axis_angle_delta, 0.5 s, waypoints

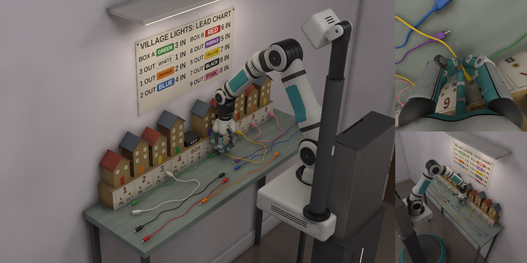R 552 -75 898, 0 0 -100, 100 6 0, 17, tips 0 -16 147, 16 -5 146, 11 13 147, -11 13 147, -15 -5 147. Base. Camera -800 1597 2229, 58 -64 -50, -74 -67 1

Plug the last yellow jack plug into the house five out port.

position: 0.4 -0.2 0.6; rotation: -0.06 -0.98 -0.17 2.2; gripper: 1.5; thumb: 0.0 0.0 0.0; index: 0.0 0.0 0.1; middle: -2.1 -0.1 -0.7; ring: 1.9 -0.1 -0.8; little: 0.0 0.0 0.0
base: 0.0 0.0 0.0
